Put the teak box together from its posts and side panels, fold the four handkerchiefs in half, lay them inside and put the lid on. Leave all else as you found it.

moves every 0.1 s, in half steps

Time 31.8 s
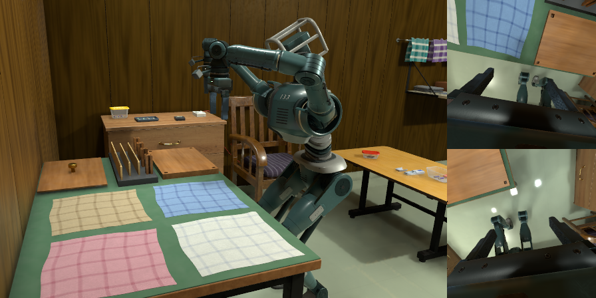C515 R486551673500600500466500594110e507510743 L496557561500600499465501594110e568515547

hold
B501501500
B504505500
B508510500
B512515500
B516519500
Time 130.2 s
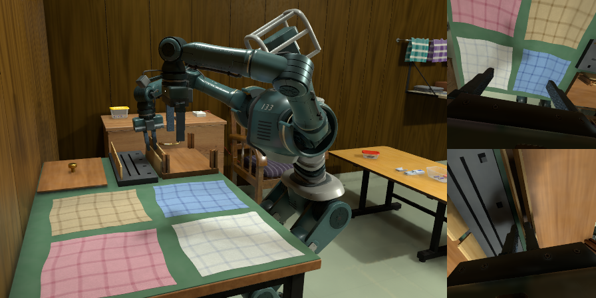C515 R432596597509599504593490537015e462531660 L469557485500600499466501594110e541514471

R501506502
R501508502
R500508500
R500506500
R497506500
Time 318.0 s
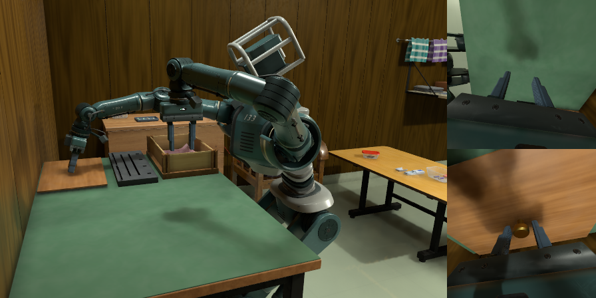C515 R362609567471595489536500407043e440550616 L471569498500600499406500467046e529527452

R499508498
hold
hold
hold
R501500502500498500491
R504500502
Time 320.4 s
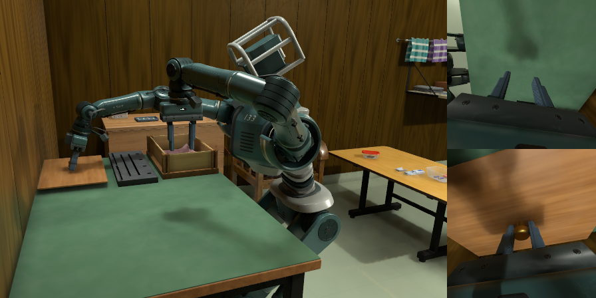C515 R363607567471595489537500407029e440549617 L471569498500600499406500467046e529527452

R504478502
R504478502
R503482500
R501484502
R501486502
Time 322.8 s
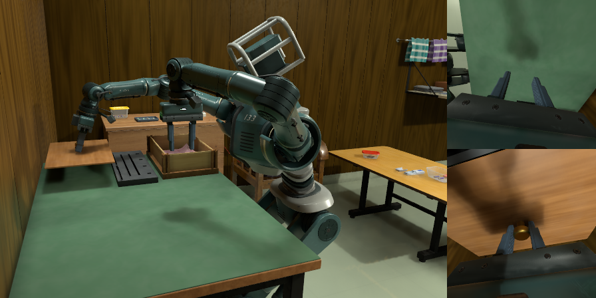C515 R370590570471595489537500407029e443538625 L471569498500600499406500467046e529527452

R512470506
R512472506
R511474504
R511476504
R508484504
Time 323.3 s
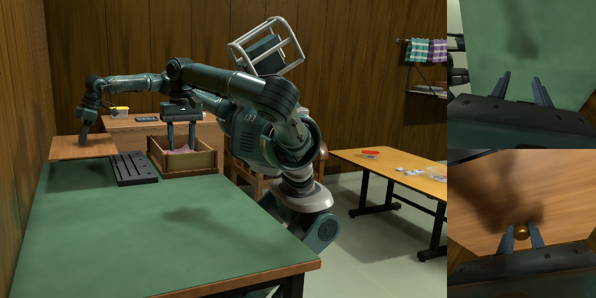C515 R373584571471595489537500407029e445535628 L471569498500600499406500467046e529527452

R504488502
hold
hold
hold
hold
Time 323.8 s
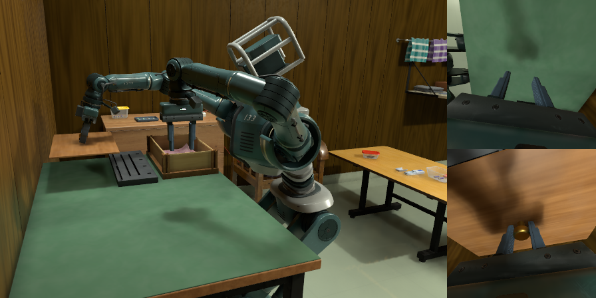C515 R373583572471595489537500407029e445534628 L471569498500600499406500467046e529527452

B495498500
B484494500
R504494502498502501500 B469490500
B459487500
B459486500
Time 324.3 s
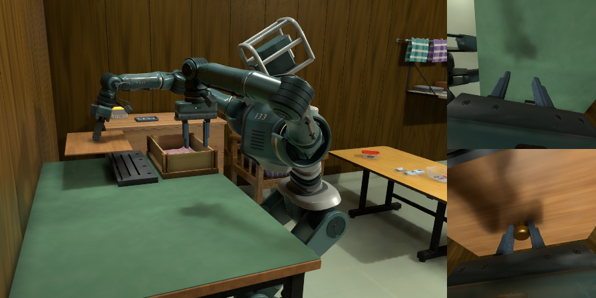C515 R385582580471595488536500407029e454534636 L483569507500600499406500467046e539527459

B468488500
B482494500
hold
hold
hold
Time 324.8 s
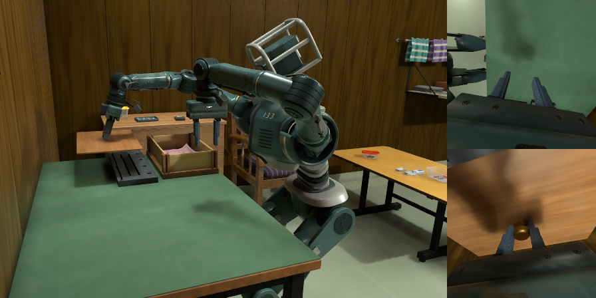C515 R390583584471595489536500407029e462534642 L488569511500600499406500467046e546527465

R501496502
hold
hold
R504496502
R507496502
R514496504
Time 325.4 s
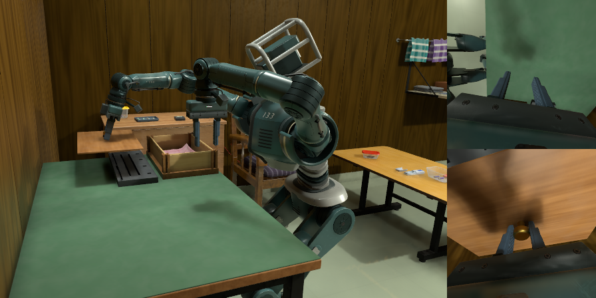C515 R391583585471595489536500407029e462534642 L488569511500600499406500467046e546527465

R519496508
R526496510
R530496509
R534496511
R537496514
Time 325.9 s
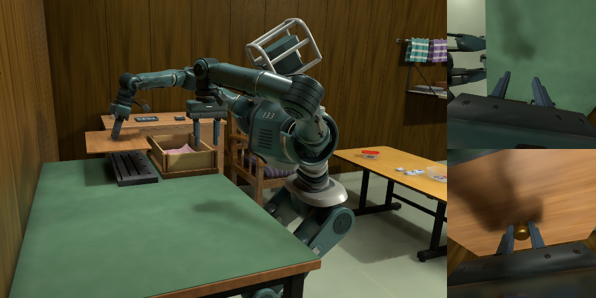C515 R398583587471595489536500407029e464531650 L488569511500600500406500467046e546527465

R540496514
R538496513
R538496513
R538496513
R540496514
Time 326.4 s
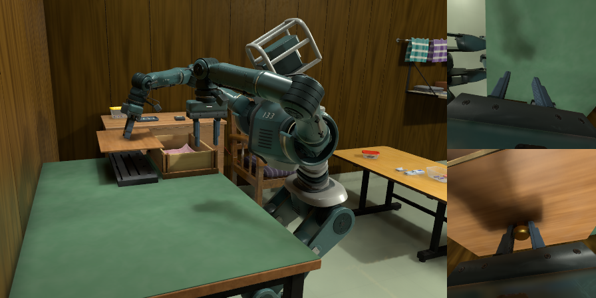C515 R408583591470595489536500407029e468529659 L488569511500600500406500467046e546527465

R540496511
R540496511
R538496513e517490525
R537496514e517492525
R538496513e516496526
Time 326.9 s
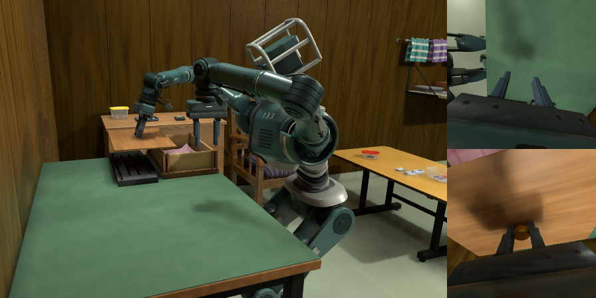C515 R420583595470595489536500407029e472527666 L488569511500600500406500467046e546527465

R540496514e516496526
R538496513e517496525
R538498513e516500523
R540498511e516500523
R538496513499498498500e516500523
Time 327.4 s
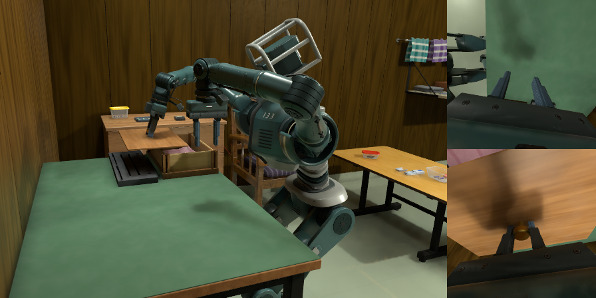C515 R429583598470595489536500407029e477527673 L488569511500600499406500467046e546527465

R540496514
R540496514
R538496513
R538496513
R538496513
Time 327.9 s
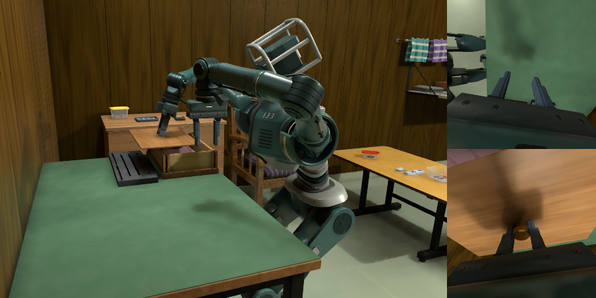C515 R440583602471595488537500407029e481528679 L488569511500600500406500467046e546527465

R538496513
R538496513
R538498513
R538498513e506518521
R536502512
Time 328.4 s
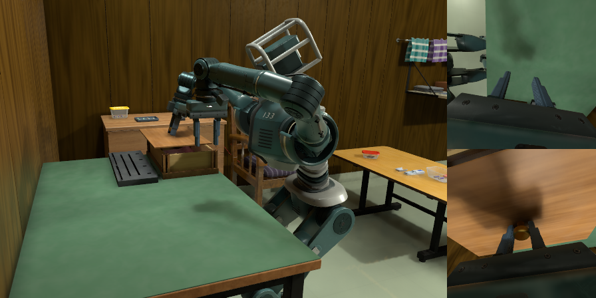C515 R451583606471595488537500407029e484531685 L488569511500600499406500467046e546526465

R532506510
R526506507
R519506505
R514504504
hold
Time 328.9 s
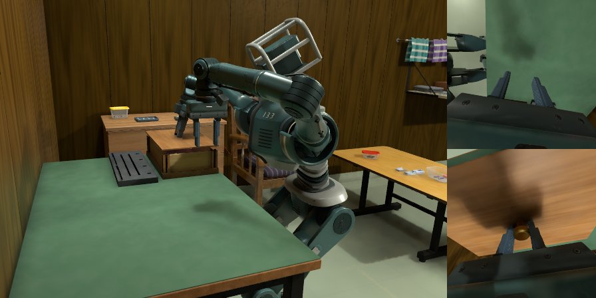C515 R456585608471595488537500407029e485533688 L488569511500600499406500467046e546526465

R504498502
hold
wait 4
R500498500
R498500501
R500502503503500500500
